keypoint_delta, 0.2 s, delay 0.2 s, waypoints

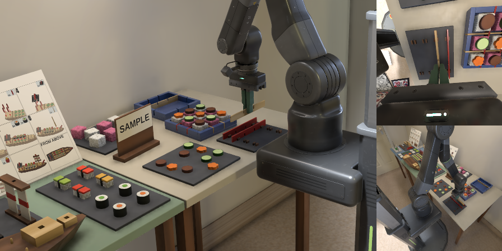R 144 709 1840, 0 100 0, -72 0 69, 3. Base. Camera 800, -2 38 93, 100 6 0

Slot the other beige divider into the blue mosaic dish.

R418488581497500504504500498 B500500500
